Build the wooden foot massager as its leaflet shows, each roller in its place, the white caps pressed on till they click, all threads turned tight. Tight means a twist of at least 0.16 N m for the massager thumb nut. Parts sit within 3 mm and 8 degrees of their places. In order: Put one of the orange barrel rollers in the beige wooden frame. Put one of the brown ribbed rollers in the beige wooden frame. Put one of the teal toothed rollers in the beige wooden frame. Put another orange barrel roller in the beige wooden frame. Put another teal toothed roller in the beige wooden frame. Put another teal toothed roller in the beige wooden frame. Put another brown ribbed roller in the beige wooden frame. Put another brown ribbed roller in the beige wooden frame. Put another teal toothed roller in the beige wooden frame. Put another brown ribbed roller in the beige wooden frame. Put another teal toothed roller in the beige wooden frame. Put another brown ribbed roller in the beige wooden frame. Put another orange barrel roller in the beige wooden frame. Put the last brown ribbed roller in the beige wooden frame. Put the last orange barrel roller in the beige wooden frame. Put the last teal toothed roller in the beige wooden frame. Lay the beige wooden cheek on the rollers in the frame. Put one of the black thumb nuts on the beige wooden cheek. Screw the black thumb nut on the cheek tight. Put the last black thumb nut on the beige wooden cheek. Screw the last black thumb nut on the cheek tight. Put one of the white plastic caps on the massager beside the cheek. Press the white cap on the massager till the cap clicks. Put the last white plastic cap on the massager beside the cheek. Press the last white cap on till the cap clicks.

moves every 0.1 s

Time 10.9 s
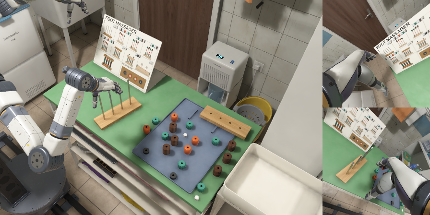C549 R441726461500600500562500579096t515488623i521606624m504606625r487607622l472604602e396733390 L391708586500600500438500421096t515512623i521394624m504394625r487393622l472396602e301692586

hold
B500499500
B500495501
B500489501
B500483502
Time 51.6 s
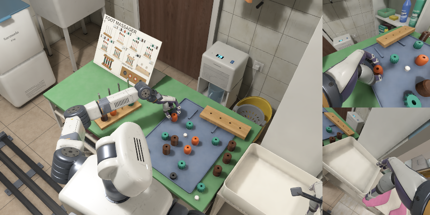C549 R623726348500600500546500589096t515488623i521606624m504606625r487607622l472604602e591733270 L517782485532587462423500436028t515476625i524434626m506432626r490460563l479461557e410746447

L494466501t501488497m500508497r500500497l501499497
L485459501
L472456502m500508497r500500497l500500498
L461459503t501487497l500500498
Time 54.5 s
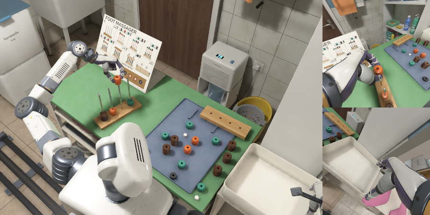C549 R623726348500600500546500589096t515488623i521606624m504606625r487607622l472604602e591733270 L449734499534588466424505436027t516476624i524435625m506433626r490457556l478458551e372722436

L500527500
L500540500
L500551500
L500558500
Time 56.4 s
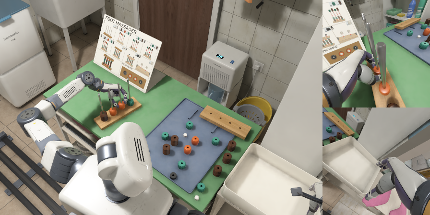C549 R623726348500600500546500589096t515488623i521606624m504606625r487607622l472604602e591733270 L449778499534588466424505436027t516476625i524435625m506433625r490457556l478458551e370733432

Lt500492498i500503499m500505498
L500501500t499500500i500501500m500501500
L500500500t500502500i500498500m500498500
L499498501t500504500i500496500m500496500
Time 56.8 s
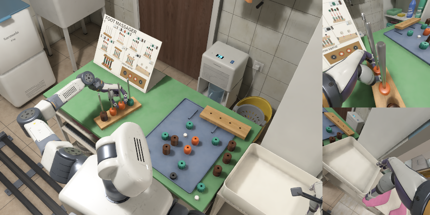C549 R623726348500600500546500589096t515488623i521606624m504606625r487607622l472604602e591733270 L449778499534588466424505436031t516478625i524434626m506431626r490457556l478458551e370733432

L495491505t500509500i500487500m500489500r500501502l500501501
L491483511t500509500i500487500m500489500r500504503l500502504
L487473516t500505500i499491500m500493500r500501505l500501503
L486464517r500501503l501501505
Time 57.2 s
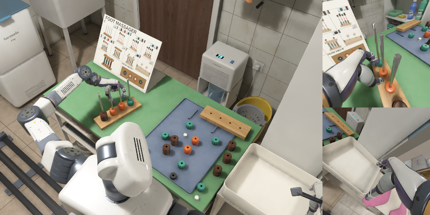C549 R623726348500600500546500589096t515488623i521606624m504606625r487607622l472604602e591733270 L445771503534587466424505435050t516486625i524421626m506421626r490459560l478460554e371732433

L490453513t499499500r500499505
L496446506499500500500r500501505l500500503
L499442502r500501505l500500502
L501442499r500500502l500500502
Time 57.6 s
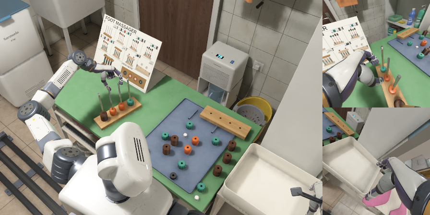C549 R623726348500600500546500589096t515488623i521606624m504606625r487607622l472604602e591733270 L443750506535587465424504435050t515485625i523421626m506421626r490460565l478460558e373727436

L506442496499500501500r500500501e505482507
L513448490
L525464480
L535485471
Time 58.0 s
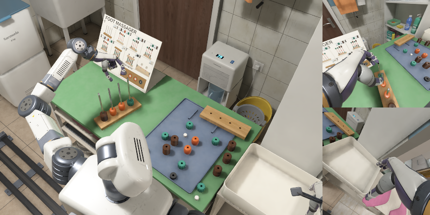C549 R623726348500600500546500589096t515488623i521606624m504606625r487607622l472604602e591733270 L450732501534587465424503435049t515485625i523421626m506421626r490460566l478460559e374721438

L541506466499500500500
L541519466
L541528468499500500500
L540531469e501509499
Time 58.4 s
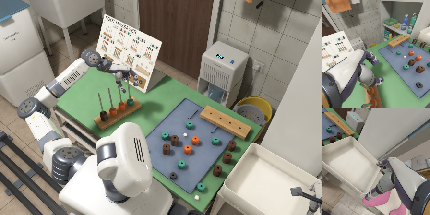C549 R623726348500600500546500589096t515488623i521606624m504606625r487607622l472604602e591733270 L466740488533587464424502435049t515485625i523421626m506421626r490460566l478460559e374724437

L538532469499500500500e502508500
L538532468
L538533468499500500500
L538533469
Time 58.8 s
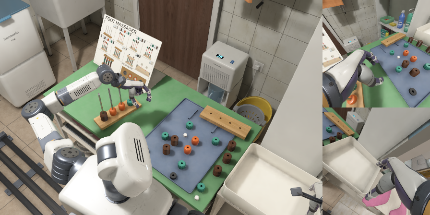C549 R623726348500600500546500589096t515488623i521606624m504606625r487607622l472604602e591733270 L481752476533587463424501435049t515485625i523421626m506421626r490460566l478460559e376728438

L538532470
L538533469
L538533469
L537533470499500501500
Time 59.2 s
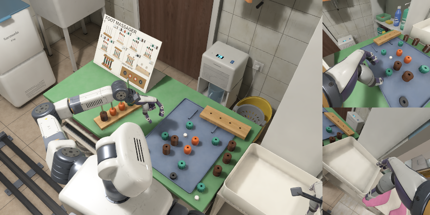C549 R623726348500600500546500589096t515488623i521606624m504606625r487607622l472604602e591733270 L496765464533587463424501435049t515485625i523421626m506421626r490460566l478460559e382735440

L533532474
L527533478e518516503
L516531487
L507527494
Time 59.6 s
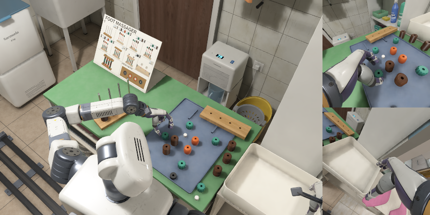C549 R623726348500600500546500589096t515488623i521606624m504606625r487607622l472604602e591733270 L506778456532587462424500435049t515485625i523421626m506421626r490460566l478460559e390741442

L501517499
hold
hold
hold
L499508500t500495500i500505500m500506500
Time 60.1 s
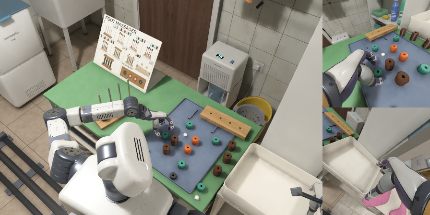C549 R623726348500600500546500589096t515488623i521606624m504606625r487607622l472604602e591733270 L506780456532587462424500435049t515485625i523421626m506421626r490460566l478460559e390743441

L499515499
L499517499t500495500i500505500m500506500
L500512500t500495500i500506500m500506500
Lt500495500i500506500m500506500
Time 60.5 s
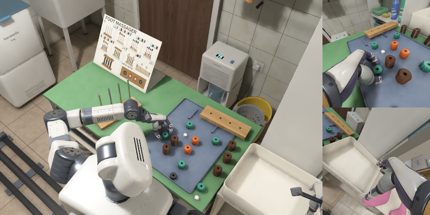C549 R623726348500600500546500589096t515488623i521606624m504606625r487607622l472604602e591733270 L505786456532587462424500435037t515480625i523427626m506428626r490460566l478460559e390745440

Lt500495500i500506500m500506500
L500500500t500495500i500506500m500506500
Lt500500499i500504499m500501499
Lt501493498m500503498
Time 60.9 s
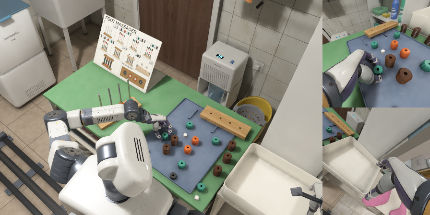C549 R623726348500600500546500589096t515488623i521606624m504606625r487607622l472604602e591733270 L505786456532587462424500435031t515478625i524432626m506432626r490460566l478460559e390746440

Lt501487497i500504498m500505497r500500497l501500498
Lt501482496i499506499m500507498
L500498500m500507498r500500497l501500497
L500489500r500500497
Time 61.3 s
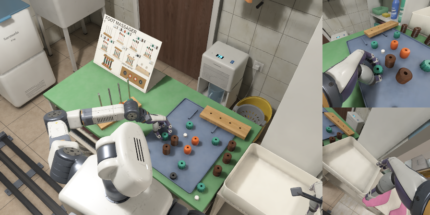C549 R623726348500600500546500589096t515488623i521606624m504606625r487607622l472604602e591733270 L505786456532587462424500435029t515476624i524432626m506432626r490460563l479460557e390746440

L499477501t501486497i499508498m500508497r500500497l500500498
L493465504r500500497l500500498
L484459508
L473457514t501485497r500499497l500499498
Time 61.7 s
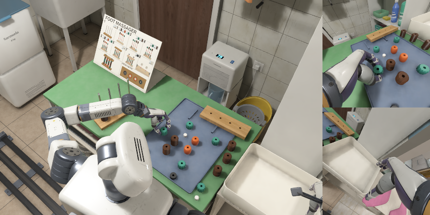C549 R623726348500600500546500589096t515488623i521606624m504606625r487607622l472604602e591733270 L503775457532587462424500435029t515476624i524432626m506432625r490460560l479460554e388741441

L463460519
L458461522
L458461522i499507498r499499498l500499498
L458462522
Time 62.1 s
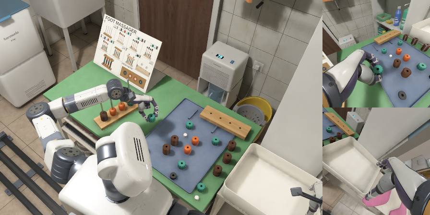C549 R623726348500600500546500589096t515488623i521606624m504606625r487607622l472604602e591733270 L487759465532587462424500435029t515476624i524433625m507432625r490459558l478459553e377731438

L458462522
L457462522t502485496r500499499
L458463521
L458463522
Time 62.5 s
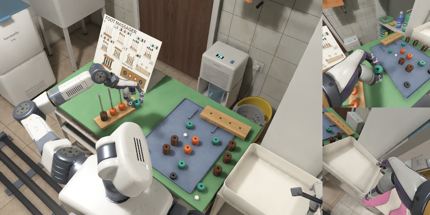C549 R623726348500600500546500589096t515488623i521606624m504606625r487607622l472604602e591733270 L471744473532587462424500435029t515476624i524432625m507432625r490458556l478458551e369724433

L457465523e488483492
L454469524
L452475525
L452482525
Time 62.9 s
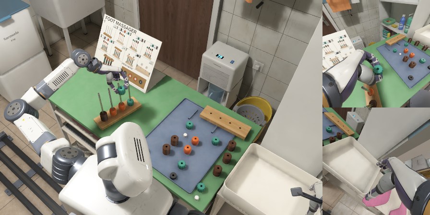C549 R623726348500600500546500589096t515488623i521606624m504606625r487607622l472604602e591733270 L453732482532587462424500435029t516476624i524432625m507432625r490458556l478458551e365718430

L455489524
L467501517
L479509510
L491510504
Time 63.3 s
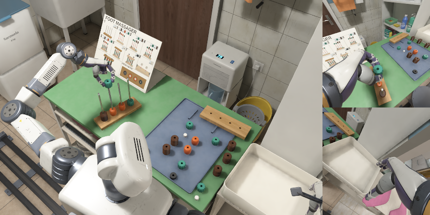C549 R623726348500600500546500589096t515488623i521606624m504606625r487607622l472604602e591733270 L439731489532587462424500435029t516476624i524432625m507432625r490458556l478458551e363717428

hold
hold
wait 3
L501501500
hold
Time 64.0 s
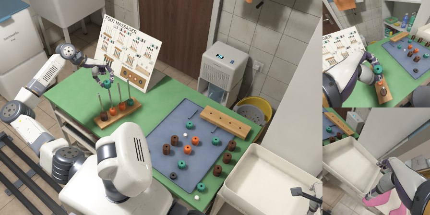C549 R623726348500600500546500589096t515488623i521606624m504606625r487607622l472604602e591733270 L438732490532587462424500435029t516476624i524432625m507432625r490458556l478458551e363717428

hold
hold
L500504500
L501508501501500500500
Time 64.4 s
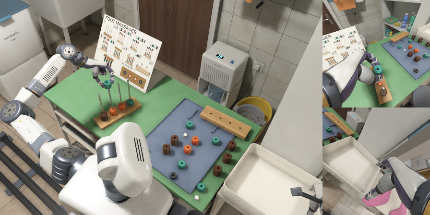C549 R623726348500600500546500589096t515488623i521606624m504606625r487607622l472604602e591733270 L438733490532587462424500435029t516476624i524432625m507432625r490458556l478458551e363718428

L501510501
L501510501
L500512500
L500516500
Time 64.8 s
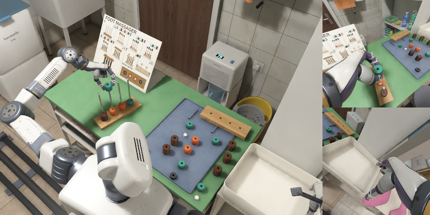C549 R623726348500600500546500589096t515488623i521606624m504606625r487607622l472604602e591733270 L439737490532587463424500435029t516476624i524432625m507432625r490458556l478458551e362718427

L500526500t500485497m499507498r500499500
L500537500
L500547500
L499551500
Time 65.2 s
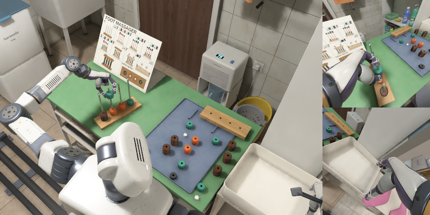C549 R623726348500600500546500589096t515488623i521606624m504606625r487607622l472604602e591733270 L439752490532587463424500435029t515476624i523432625m506432625r490457556l478458551e361720425

L500552500
L500549500
L500539500
L499527500
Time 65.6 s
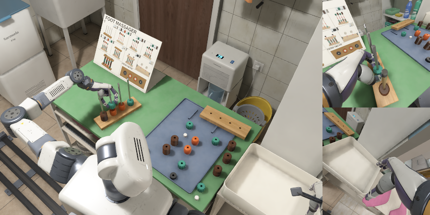C549 R623726348500600500546500589096t515488623i521606624m504606625r487607622l472604602e591733270 L439770490532587463424500435029t515476624i523432625m506432625r490457556l478458551e361723425

L500513500
L500505500
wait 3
Lt500492498i500504499m500503499
L500501500t501500500i500501500m500501500
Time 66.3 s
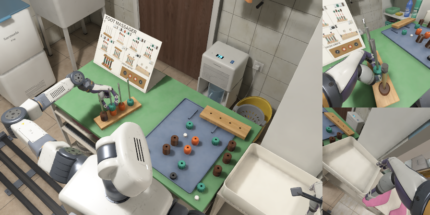C549 R623726348500600500546500589096t515488623i521606624m504606625r487607622l472604602e591733270 L439772490532587463424500435029t515476624i524432625m506432625r490457556l478458551e361724425

L500500500t500502500i500498500m500498500
L499498500t500504500i500496500m500496500
L496490505t500509500i500489500m500489500r500501502l500501501e500496501
L491482511r500502504l500501504e502494504
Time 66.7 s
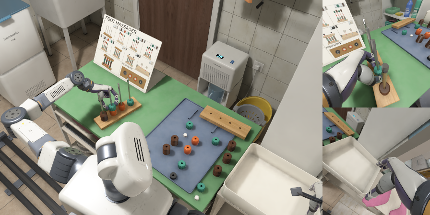C549 R623726348500600500546500589096t515488623i521606624m504606625r487607622l472604602e591733270 L438771490532587463424500435038t515481625i524427626m506427626r490457556l478459551e361724425

L487471516t500505500i500494500r500501503l500501503
L486463517r500501506l501501506
L490452513500499500500l501501504
L495445506m501500500r500501505l501501504
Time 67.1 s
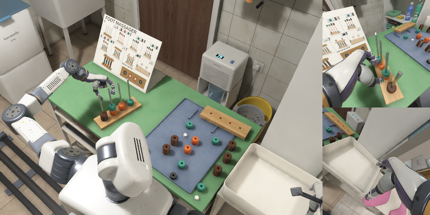C549 R623726348500600500546500589096t515488623i521606624m504606625r487607622l472604602e591733270 L433757496532587463424501435050t515486625i524421626m506421626r490459563l479460557e362722427

L502440501500499500500t500499500r500500502
L508442498500499500500r500500502
L524453494
L539467491499499500500
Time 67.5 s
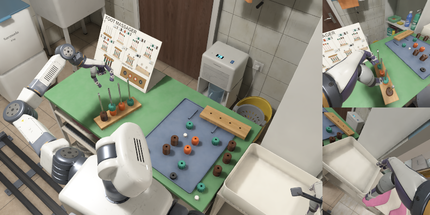C549 R623726348500600500546500589096t515488623i521606624m504606625r487607622l472604602e591733270 L436735496533587464425501434049t515485625i524421626m507421626r490459565l479461559e365719430

L552487488499499500500
L556502487e515503513
L556514486500499500500e515505512
L554519486e517509512
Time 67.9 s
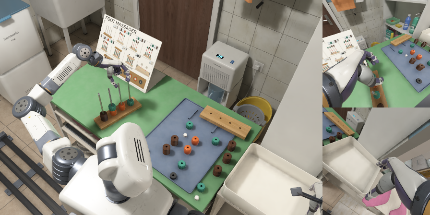C549 R623726348500600500546500589096t515488623i521606624m504606625r487607622l472604602e592733270 L457734491533587463426500433049t515485625i524421626m507421626r490459566l479461559e371720436

L554525486500499499500
L553527487500499499500
L553528487
L553527487500499500500
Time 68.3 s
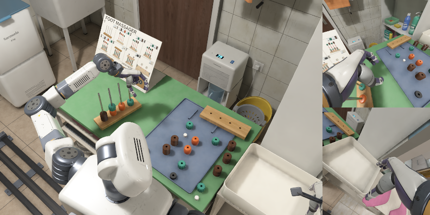C549 R623726348500600500546500589096t515488623i521606624m504606625r487607622l472604602e591733270 L479744486534587463427500432049t515485625i524421626m507421626r490459566l479461559e380726441

L552527487500498500500
L553527487
L553527487e533513512
L553527487500499500500
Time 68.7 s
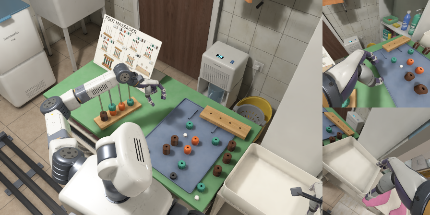C549 R623726348500600500546500589096t515488623i521606624m504606625r487607622l472604602e591733270 L499754482534587464428500431049t515485625i524421626m507421626r490459566l479461559e392732447

L552526487
L553527487500498500500
L553527487
L551527488
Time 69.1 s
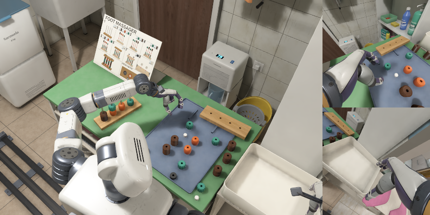C549 R623726348500600500546500589096t515488623i521606624m504606625r487607622l472604602e591733270 L520765477535587464429499430049t515485625i524421626m507421626r490459566l479461559e408737450

L545528489501499499500
L537530491e530513498
L524530494e520511497
L511526497500499500500
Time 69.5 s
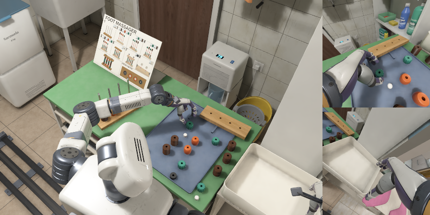C549 R623726348500600500546500589096t515488623i521606624m504606625r487607622l472604602e591733270 L535776473535587465429500429049t515485625i524421626m507421626r490459566l479461559e421743450

L502517499
L500507500
hold
hold
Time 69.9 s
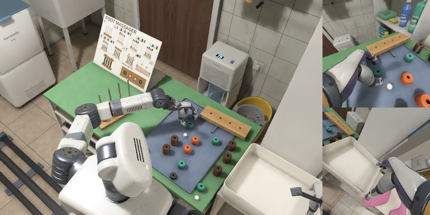C549 R623726348500600500546500589096t515488623i521606624m504606625r487607622l472604602e591733270 L536781473536587465430500429049t515485625i524421626m507421626r490459566l479461559e422745449

hold
L500507500t500495500i500505500m500506500
L500514500
L500517499t500495500i500505500m500506500
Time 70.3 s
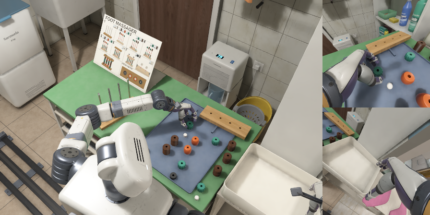C549 R623726348500600500546500589096t515488623i521606624m504606625r487607622l472604602e591733270 L536784473535587465430500429041t515481625i524425626m507426626r490459566l479461559e422746449

L501513499t500495500i500506500m500506500
L501506500t500496500i500506500m500506500
Lt500496500i500506500m500506500
Lt500498500i500506500m500501500
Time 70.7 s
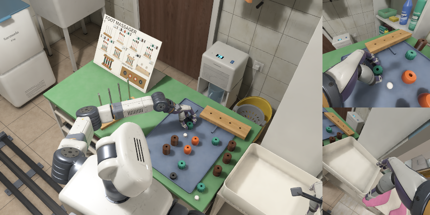C549 R623726348500600500546500589096t515488623i521606624m504606625r487607622l472604602e591733270 L536786473536587465430500429032t515478625i524432626m507431626r490459566l479461559e422747448

Lt500500499i500506500
Lt500495499i500502499m500504499
Lt501489498i499503499m499506498r500500498l500500499
Lr500500497l501500497
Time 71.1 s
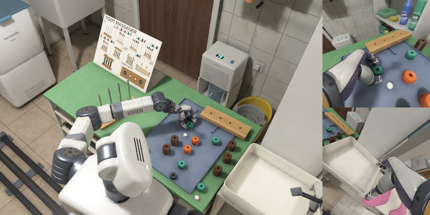C549 R623726348500600500546500589096t515488623i521606624m504606625r487607622l472604602e591733270 L536786473536587465430500429030t515478624i524433626m506432626r490459565l479461559e422747448

L499499500t501489498i499504499
L499491500t501489498i499505499m500505498r500500497
L498480500m500506498r500500497l500500498
L492468500t500489498l500500498
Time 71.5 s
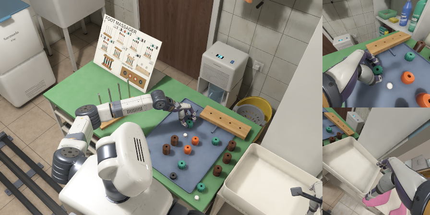C549 R623726348500600500546500589096t515488623i521606624m504606625r487607622l472604602e591733270 L536781473536587465430500429030t515477624i523433626m506432625r490460561l479461556e422746449

L483462500t500488497i500506498r500500497l500500498
L468464500l500499498
L456469500t500487497r500499497l500499498e458483501
L449475499t501486497m500507498l500499498
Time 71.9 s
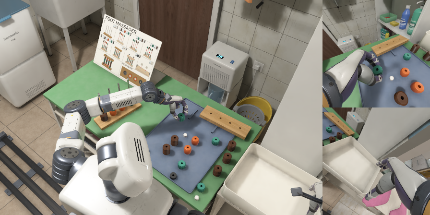C549 R623726348500600500546500589096t515488623i521606624m504606625r487607622l472604602e591733270 L522768473536587465430500429029t515477624i524434625m506432625r490459558l479460553e411740450

L447474499t501485497i498506499l500499498
L448475499r499499498
L448475500m500508497l500499499
L448475500
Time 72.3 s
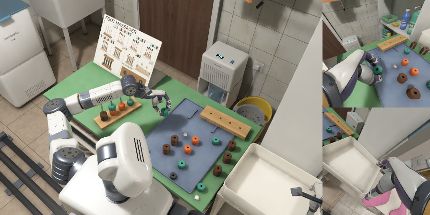C549 R623726348500600500546500589096t515488623i521606624m504606625r487607622l472604602e591733270 L502758472536587465430500429029t515476624i523433626m506432626r490458556l478459551e392734446

L447474500
L447474499
L448474499
L448475500
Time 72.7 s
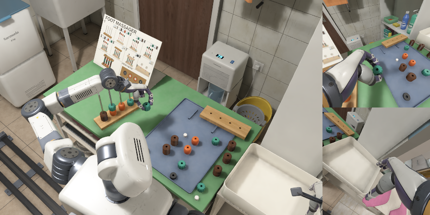C549 R623726348500600500546500589096t515488623i521606624m504606625r487607622l472604602e591733270 L481748472536587465430500429029t515476624i523433626m506432625r490458556l478459551e376727438

L449475500e463476474
L449475501
L448475502
L447477505
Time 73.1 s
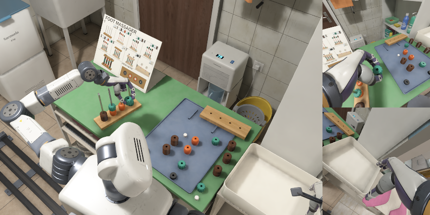C549 R623726348500600500546500589096t515488623i521606624m504606625r487607622l472604602e591733270 L461738472536587465430500429029t515476624i523433626m506432625r490458556l478459551e362718427

L446479508
L447482512
L448484515t500486497i499507498r500499500
L451487517
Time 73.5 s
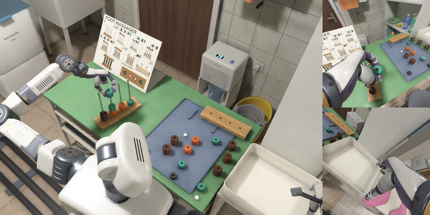C549 R623726348500600500546500589096t515488623i521606624m504606625r487607622l472604602e591733270 L440731476536587465430500429029t515477624i523433625m506432625r490458556l478458551e354711417

L456490516
L467499512
L480507508
L491509503
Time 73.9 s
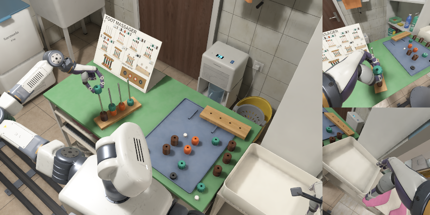C549 R623726348500600500546500589096t515488623i521606624m504606625r487607622l472604602e591733270 L429731481536586465430500429029t515477624i523434625m506433625r490457556l478458551e352709414

hold
hold
hold
L501501500501500501500
L502501501503500502500
